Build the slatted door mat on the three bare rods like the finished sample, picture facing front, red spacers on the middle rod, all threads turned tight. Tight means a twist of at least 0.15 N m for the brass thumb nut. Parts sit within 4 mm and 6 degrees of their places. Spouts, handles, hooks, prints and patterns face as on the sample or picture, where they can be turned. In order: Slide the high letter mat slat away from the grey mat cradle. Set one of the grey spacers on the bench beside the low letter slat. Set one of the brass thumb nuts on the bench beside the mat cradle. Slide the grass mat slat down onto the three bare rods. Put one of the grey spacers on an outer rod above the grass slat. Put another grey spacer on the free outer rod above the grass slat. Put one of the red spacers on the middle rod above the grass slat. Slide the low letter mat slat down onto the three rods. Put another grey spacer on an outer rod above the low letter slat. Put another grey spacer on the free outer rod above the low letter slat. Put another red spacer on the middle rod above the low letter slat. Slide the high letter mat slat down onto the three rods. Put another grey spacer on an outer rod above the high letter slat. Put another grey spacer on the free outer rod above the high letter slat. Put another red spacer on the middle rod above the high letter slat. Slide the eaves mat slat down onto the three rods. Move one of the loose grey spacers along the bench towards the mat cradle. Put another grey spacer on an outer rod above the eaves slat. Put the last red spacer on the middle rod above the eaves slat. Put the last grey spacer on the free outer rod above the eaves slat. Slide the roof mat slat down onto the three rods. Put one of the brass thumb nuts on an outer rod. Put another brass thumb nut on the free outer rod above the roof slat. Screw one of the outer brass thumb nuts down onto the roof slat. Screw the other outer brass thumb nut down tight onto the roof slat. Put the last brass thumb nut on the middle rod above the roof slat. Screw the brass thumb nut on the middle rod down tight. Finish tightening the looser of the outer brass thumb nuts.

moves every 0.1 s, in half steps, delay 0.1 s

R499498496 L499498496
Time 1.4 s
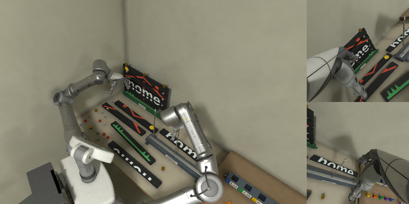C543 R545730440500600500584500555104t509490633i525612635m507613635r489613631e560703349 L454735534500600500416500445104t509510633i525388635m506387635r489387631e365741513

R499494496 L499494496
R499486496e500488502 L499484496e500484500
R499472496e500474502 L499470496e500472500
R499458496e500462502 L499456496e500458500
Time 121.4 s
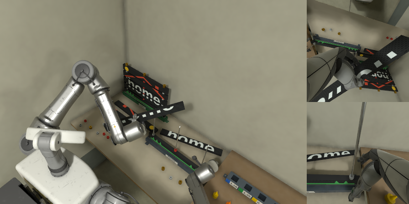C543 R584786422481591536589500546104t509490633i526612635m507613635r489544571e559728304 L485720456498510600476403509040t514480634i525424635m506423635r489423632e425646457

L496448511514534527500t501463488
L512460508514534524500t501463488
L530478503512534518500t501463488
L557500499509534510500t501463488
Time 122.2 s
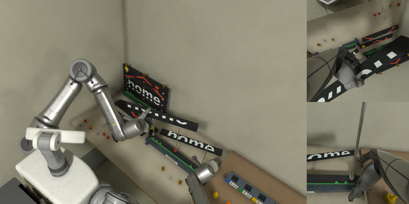C543 R584786422481591536589500546104t509490633i526612635m507613635r489544571e559728304 L509715457548500588501400500040t514480634i525424635m506423635r489423632e427650458

L596532497500536498500t500463488e534550515
L588528507500530498500t500463488e528548514
L578522517500524498500t500463488e524544513
L561516531500514498500t500463488e518538514
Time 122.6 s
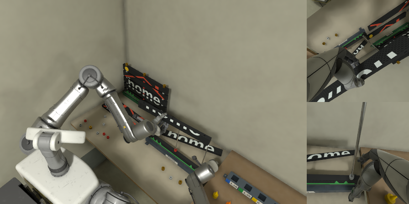C543 R584786422481591536589500546104t509490633i526612635m507613635r489544571e559728304 L527721457564500577501400499040t514480634i525424635m506423635r489423632e434659460

L545510537500508498500t500463488e513532511
L530510532t500463488e510526508
L517508521t500463488
L506506509t500463488
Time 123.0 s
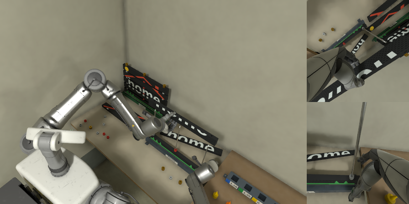C543 R584786422481591536589500546104t509490633i526612635m507613635r489544571e559728303 L537724464568500574501400499040t514480634i525424635m506423635r489423632e436664462

L498504502t500463488
Lt500463488
L496498499498500498500t500463488
Lt500463488
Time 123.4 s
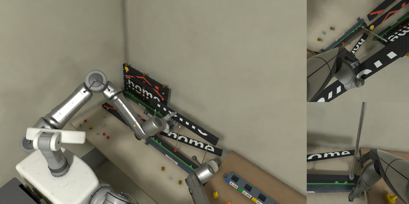C543 R584786422481591536589500546104t509490633i526612635m507613635r489544571e559728303 L538725465568500574501400499040t514480634i525424635m506423635r489423632e436664462

Lt499463488
Lt499463488
Lt499463488
Lt499463488
Lt499463488
Lt499463488
L496500499t499463488
L495506497500502498500t499463488
L495512497t499463488
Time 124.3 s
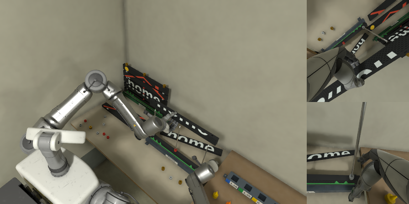C543 R584786422481591536589500546104t509490633i526612635m507613635r489544571e559728304 L538726464568500573500400500040t514480634i525424635m506423635r489423632e436665463

L495514497502502498500t499463488
L495512497t499463488
L496512499500502500500t499463488
L496510499t499463488
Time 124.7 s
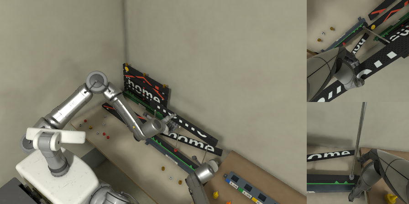C543 R584786422481591536589500546104t509490633i526612635m507613635r489544571e559728304 L537729464569499573500400499040t514480634i525424635m506423635r489423632e437667463

L496510499t499463488
L496508499500500498500t499463488
L496506501t499463488
L496504499t498463488
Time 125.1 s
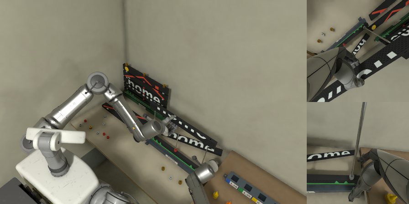C543 R584786422481591536589500546104t509490633i526612635m507613635r489544571e559728304 L537731464569499572500400500040t514480634i525424635m506423635r489423632e437668464

L496502499t498463488
Lt498463488
Lt498463488
Lt498463488
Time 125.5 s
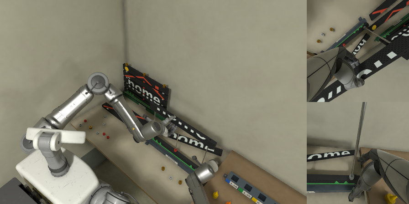C543 R584786422481591536589500546104t509490633i526612635m507613635r489544571e559728303 L537732464569499572500400500040t514480634i525424635m506423635r489423632e437669464

Lt498463488
R498494498 Lt498463488
R498482498 Lt498463488
R496468499 Lt498463488
R496452499 Lt498463488
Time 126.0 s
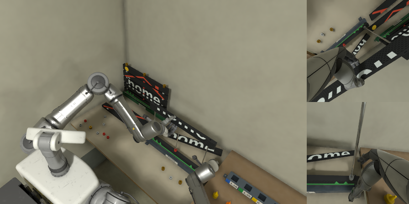C543 R584782422481591536589500546104t509490633i526612635m507613635r489544571e559726303 L537732464569499572500400500040t514480634i525424635m506423635r489423632e437669464

R496444501 Lt498463488i499520495
R498452500 Lt498463488
R498468498 Lt498463488
R498482498 Lt498463488i498520494
